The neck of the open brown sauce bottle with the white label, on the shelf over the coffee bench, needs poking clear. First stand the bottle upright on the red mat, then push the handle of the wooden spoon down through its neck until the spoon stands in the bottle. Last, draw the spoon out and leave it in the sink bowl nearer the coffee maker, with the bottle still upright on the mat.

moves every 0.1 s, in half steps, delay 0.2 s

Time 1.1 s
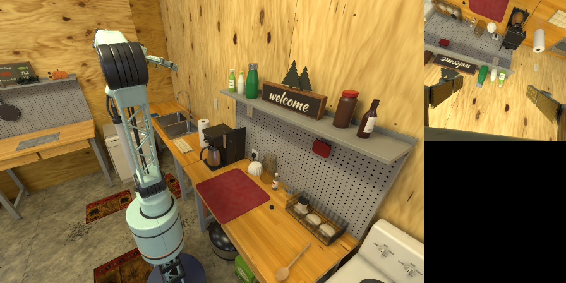C531 R435549540573548549440511579176e431522397

hold
R514502492500504500500
R534506481499510502500
R553512468500516504500
R566514462501520505500
R570514459502524508500
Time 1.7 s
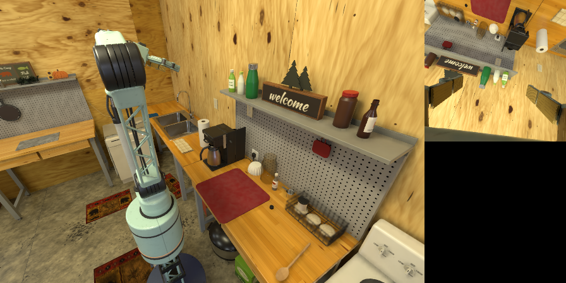C531 R441551536575549544445510583176e428523394

R565512459503526511500
R558510464505526512500
R556510467507526511500
R553510468507526511500
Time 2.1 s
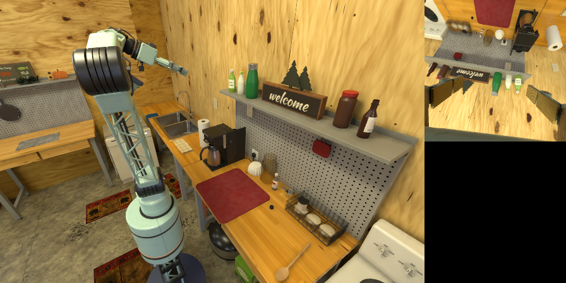C531 R455553528577555532460504591176e417523388

R547510470509526512500
R546510471509526512500
R545510473509526512460
R544508475511526513460
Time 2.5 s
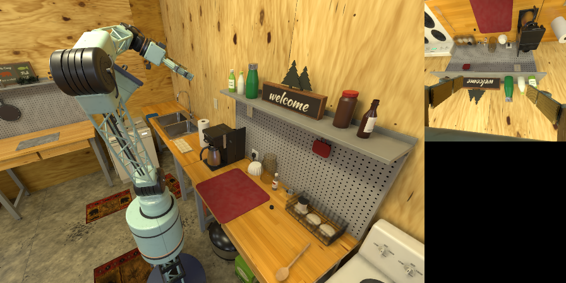C531 R466556522576561521477495597176e405523387

R543508474513526514460
R544508472514526512460
R543508474514526512460
R543508474515528511460
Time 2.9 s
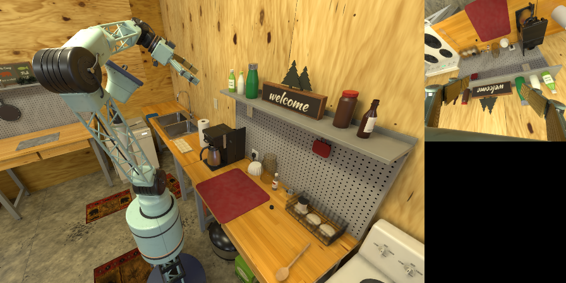C531 R475558516572568513497484599136e393522391

R544508475515528511464
R545508473515528511500
R545510473516528509500
R547510474517528507500
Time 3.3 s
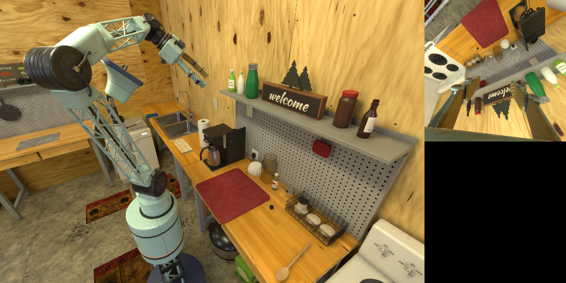C531 R484560510566575507519474595085e383521398

R548508472518528508500
R548508472518528508500
R546510471517530507500
R548510472518530506500
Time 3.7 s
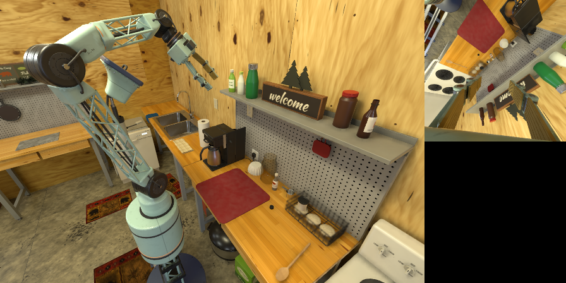C531 R495562505560579505540464585085e375519407

R551510472519528507500
R550510469520528505500
R553510468520530505500
R555512469520530505500
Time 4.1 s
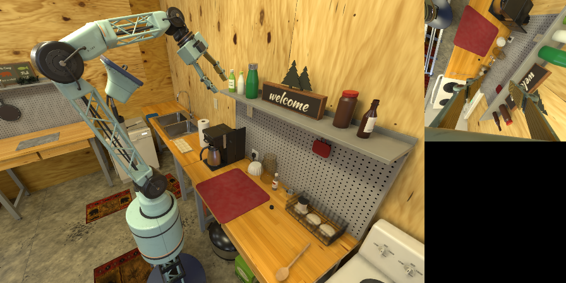C531 R505564498556583506558456568085e371518417

R555512469520530505500
R557512466523532504500
R559510465524532502500
R563512467524532502500
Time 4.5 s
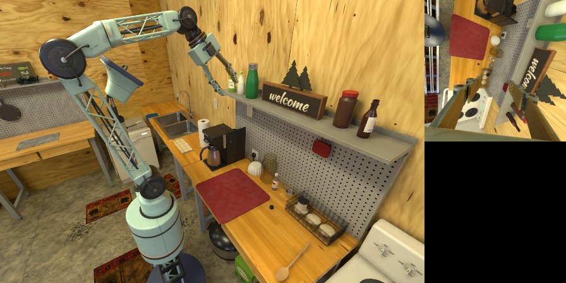C531 R516566491552585508574450546085e371517427

R565514464524532502500
R566514462527534502500
R569514461530534501500
R575516458530534501500
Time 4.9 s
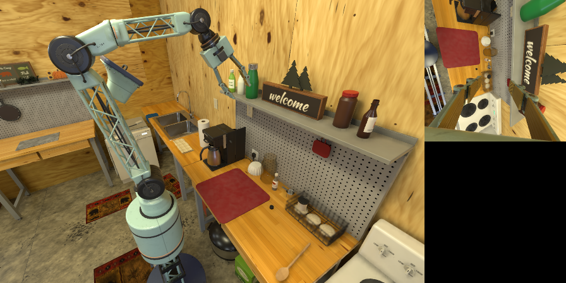C531 R530569484551585514583447517085e376515436

R580516454531536499500
R588518451535540499500
R590520448537542500500
R595520447538542499500
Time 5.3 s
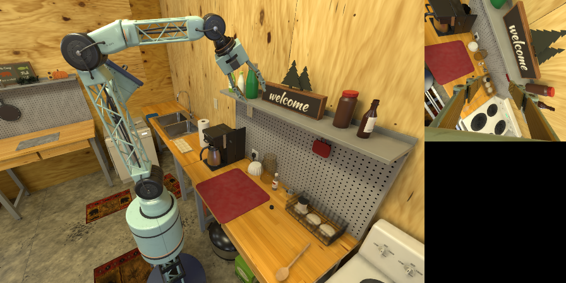C531 R547572474554582521584449482085e384513443

R598520446539542497500
R595520447539540497500
R595520447539540497500
R596520445540540495500
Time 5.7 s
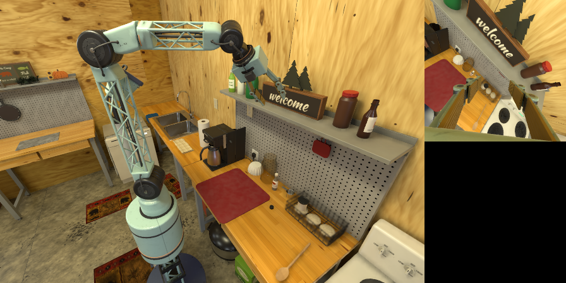C531 R567576463559575528574462445085e398512445

R596520445538540494500
R596520445535538495500
R598520446533536496500
R595520447528530495500
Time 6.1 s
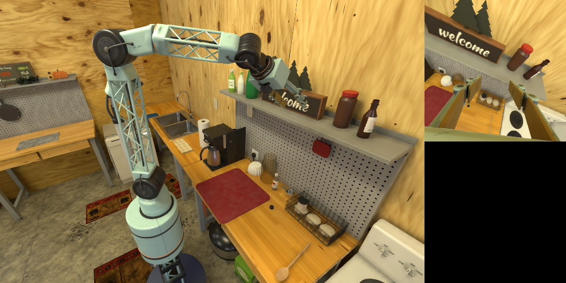C531 R587580451568566531556481419085e414513443

R594520446524526495500
R595520447519522495500
R597520448515518495500
R597518448508514493500
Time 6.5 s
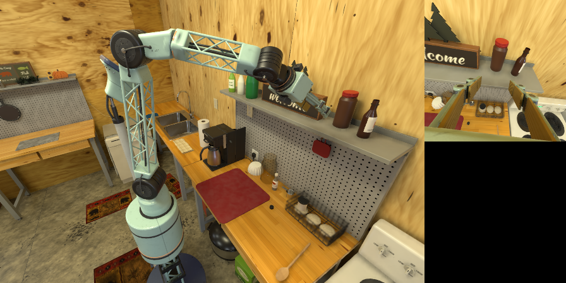C531 R607584439574561530540497408085e431515439

R594518448503510495500
R581516456
R561512466
R536506482
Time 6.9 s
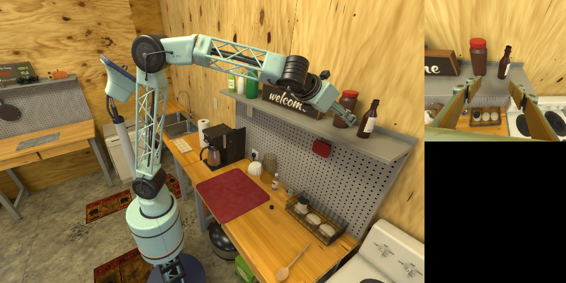C531 R626588428576559528534501406085e449519433

R518502492
hold
hold
hold
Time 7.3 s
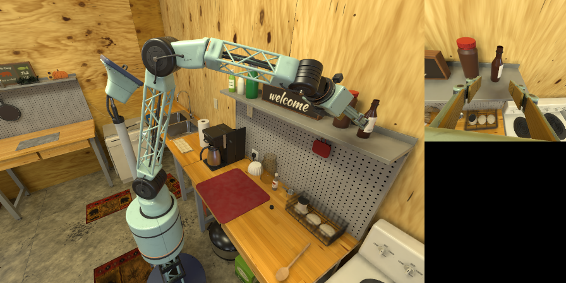C531 R631589425577558528534500406085e454521432

hold
R523508509
R547518515
R574530524
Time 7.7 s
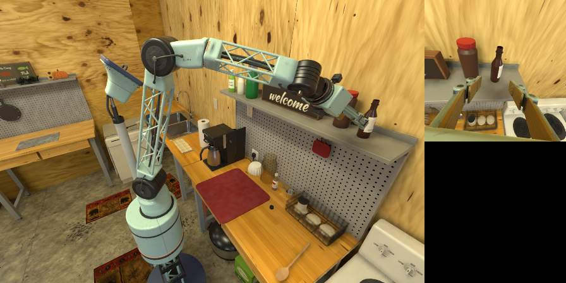C531 R632589425577557527533500406085e455521432

R583530529
R576524528
R568520526
R555514520
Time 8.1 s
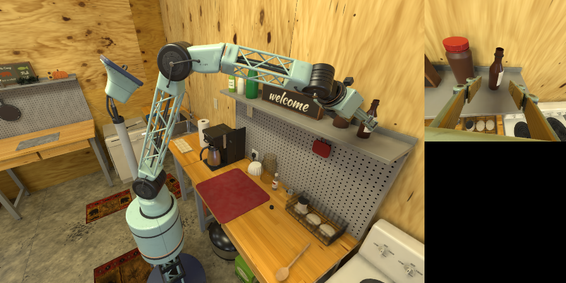C531 R648595430576559527533500406085e470527431

R544510516
R525506510
hold
R497496501
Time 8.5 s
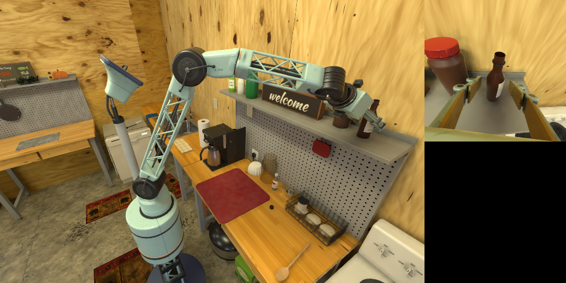C531 R658598434576559527533500406085e478531432

R498498499501502498460
R502502501501500498460
R500500500500500500460
R498498499500500500460
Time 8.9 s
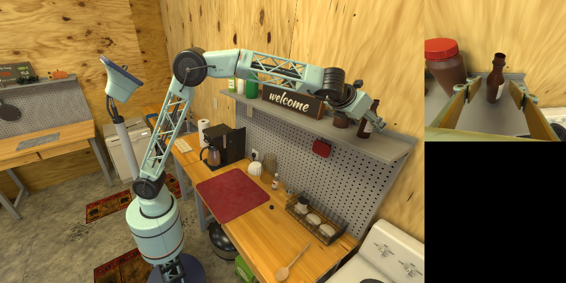C531 R658598434577557527533500406083e478531432

R500500500500500500460
R500500500500500500460
R500500500500500500460
R500500500500500500490
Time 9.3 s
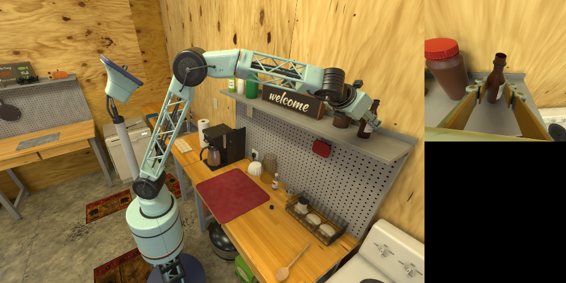C531 R658598434577557527533500406045e478531432

R500500500500500500490
R500500500500500500490
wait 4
R491478495
R476460489
R445460475
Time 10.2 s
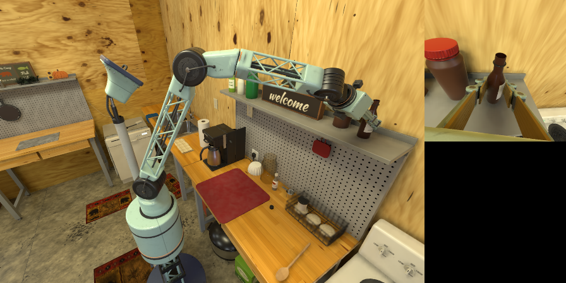C531 R658598434577558527533500406045e477531432

R421476464
R408494456
R400500454
R400504454
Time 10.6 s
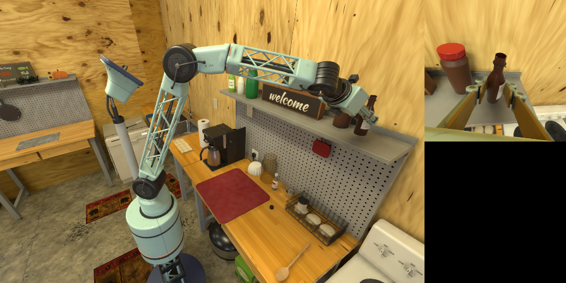C531 R645591428578556527532500405045e463524431

R400504454
R398506453
R401504455
R420504463
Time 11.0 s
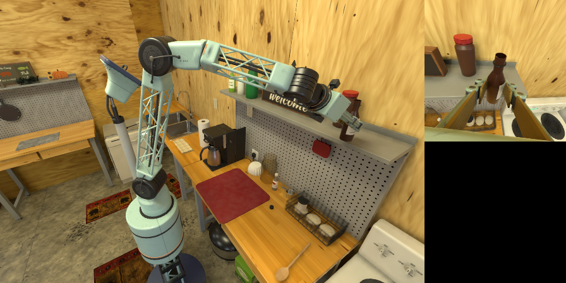C531 R624592418579556527532500405045e445518431

R442504473
R470504485
R489500496
hold
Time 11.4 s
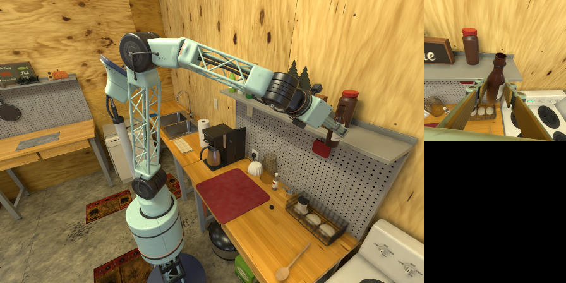C531 R608593411578556527533500405045e435516432

hold
hold
B500504500
B500512500
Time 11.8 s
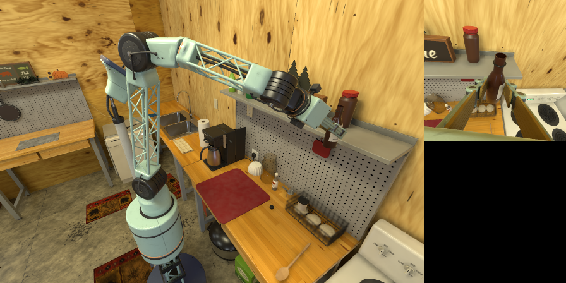C531 R607593411577558527533500406045e436516432

B500522500
B500531500
B501538501
B501545501
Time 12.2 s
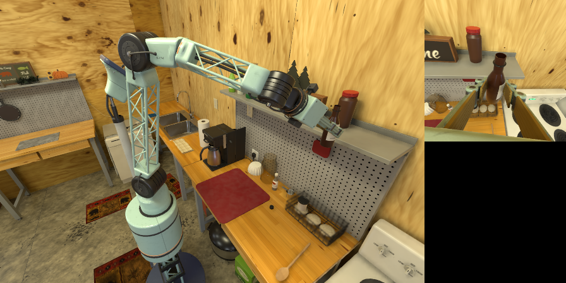C531 R604593417577558528533501406045e432516439

B500552500
B500557500
B501561500
B501564501
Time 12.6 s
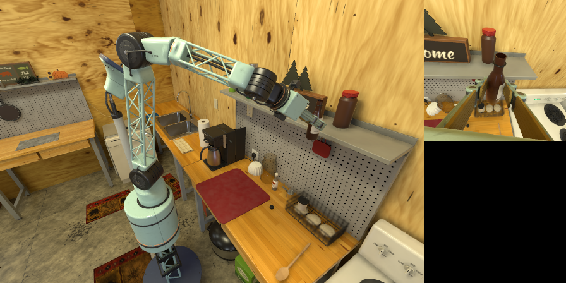C531 R595593435577558527533500406045e422516458

B500566501
B501567501
B501567500
B500565500
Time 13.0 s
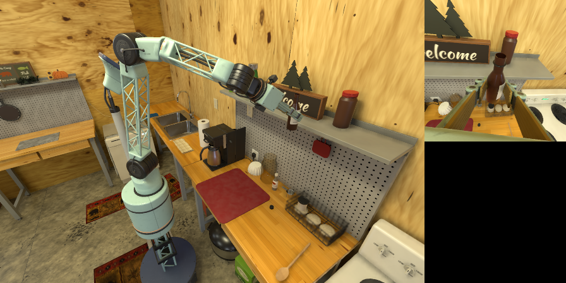C531 R581593459577558527533500406045e408516483

B501561501
B501557501
B501553501
B501546500
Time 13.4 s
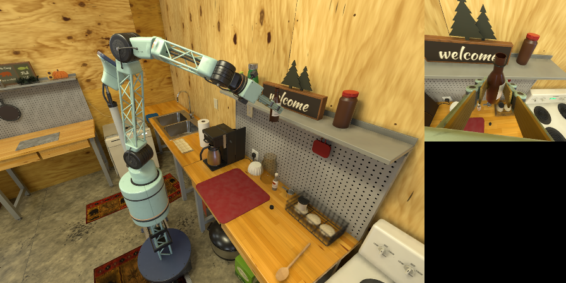C531 R568593484577557527533500406045e395516506

B500539500
B500531500
B501523500
B500515500
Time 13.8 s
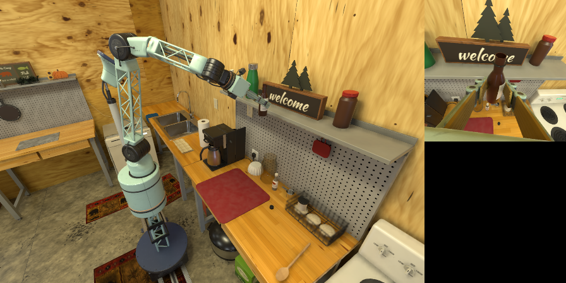C531 R559593501577558527533500406045e387516522

hold
hold
hold
hold
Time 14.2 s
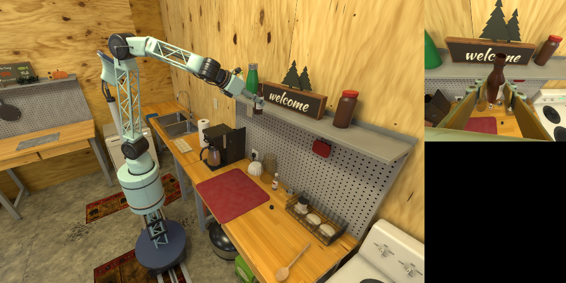C531 R556593505577557527533500406045e385516525

hold
R498508499500508500500
R498524499500518500500
R493536500500528500500
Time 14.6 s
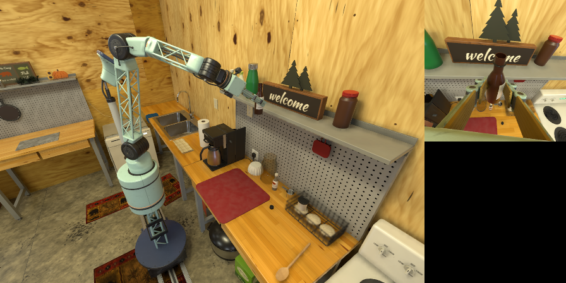C531 R557593505577557527533500406045e385516525

R489546498500536500500
R490556497499540502500
R490564497498538503500
R489560498499530502500
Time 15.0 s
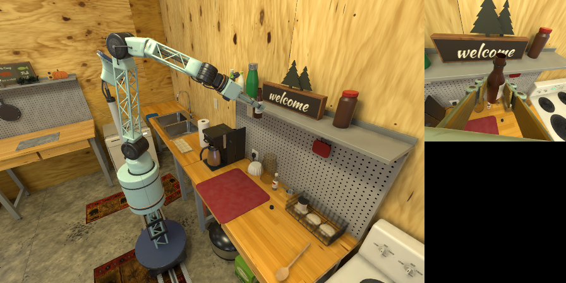C531 R556602504582557511512501401045e380515530

R489554498499522502500
R489552496499518502500
R490554497499516502500
R490560497499514502500
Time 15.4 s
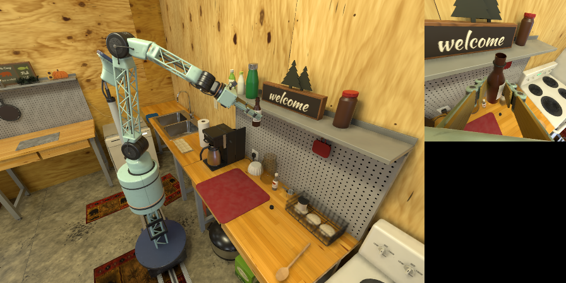C531 R554614504582557493491500400045e381515532

R489566496501512503500
R488572493502510501500
R488570493500508500500
R487574495501504498500
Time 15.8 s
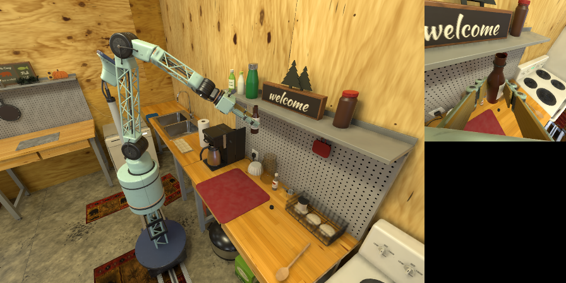C531 R552626504580558484481500402045e386516533

R485578494
R489582496
R487594495
R485602494501496503500
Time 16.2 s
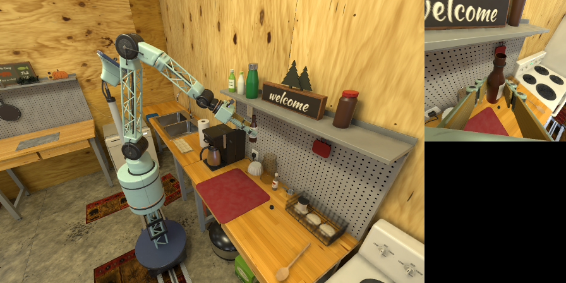C531 R550641503581557482478500402045e394518531

R482606494500490504500
R482608494501482503500
R484610495501478503500
R486610496501474503500
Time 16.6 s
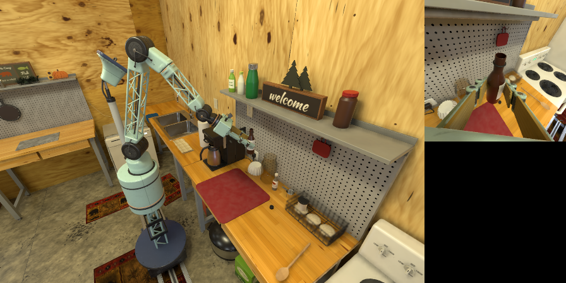C531 R547664502581557486483500401045e409523526

R488610497501468503500
R487608499502464501500
R487606499502462501500
R489602498502460501500
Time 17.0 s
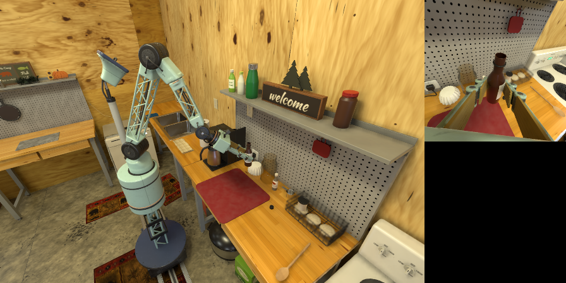C531 R544687502582557503504499400045e429534512

R490600497501460503500
R491604495501462503500
R494606494500464500500
R496610495500470500500
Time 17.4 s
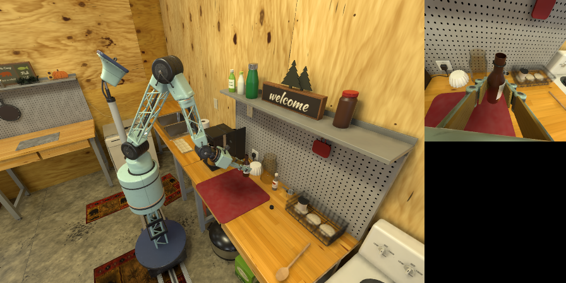C531 R541709502578558525531500405045e446550493

R498608496500480500500
R498606496500488500500
R499596497
R499584497497500501500
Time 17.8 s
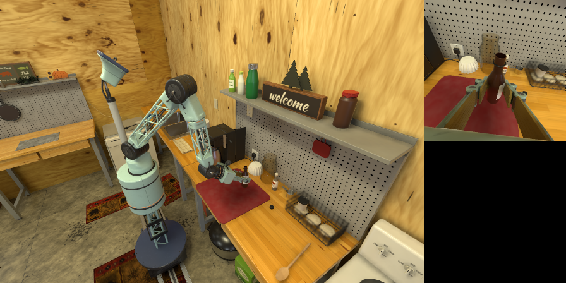C531 R541733502571557541549501413045e462571477

R498570499
R499554497
R499542497
R500526500
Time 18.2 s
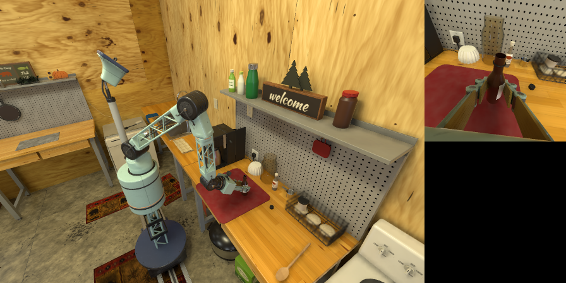C531 R540750502571557542550500414045e471586472

R500512500
R498502499
hold
hold
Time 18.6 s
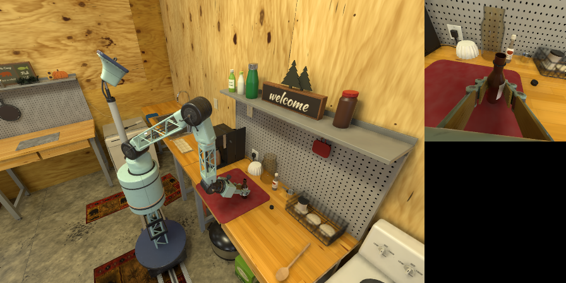C531 R540755501571557541550500413045e473589471

R500502500500500500539
hold
hold
hold
hold
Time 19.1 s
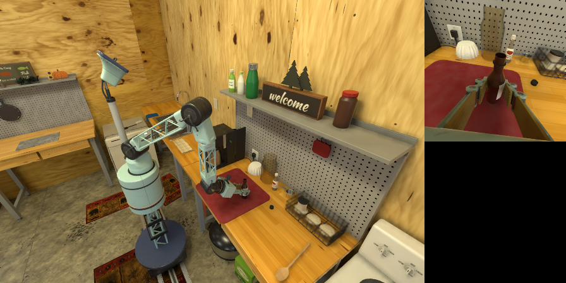C531 R540755501571557541550500413050e473589470

hold
hold
hold
R495490497
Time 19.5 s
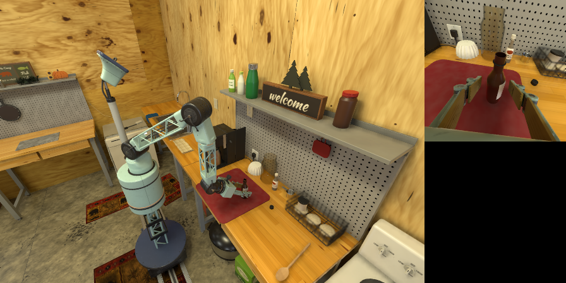C531 R540755501571557541550500413084e473589471

R483470490
R471446483498500499500
R462428478497500498500
R461418471492498493500
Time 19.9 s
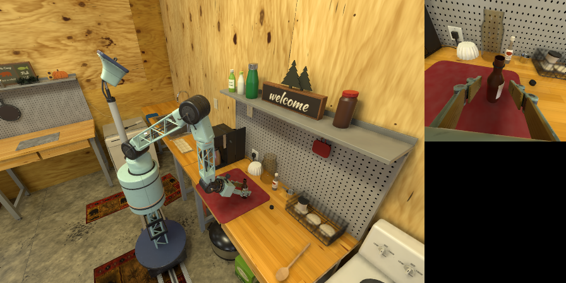C531 R537749499572557540549499413084e468583470

R461412459486492488500
R472416445477482480500
R489430427468474472500
R506450413461468468500
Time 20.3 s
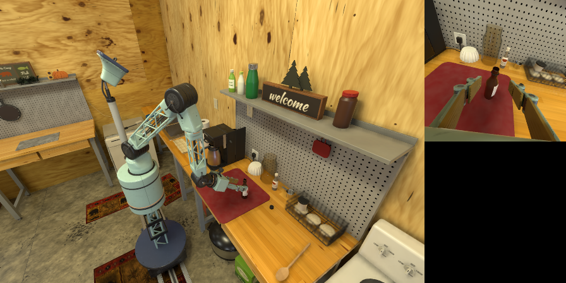C531 R529731491575555538553485417084e453567468

R522472406455464465500
R532486408454462464500
R538496411452462463500
R537498413452464463500
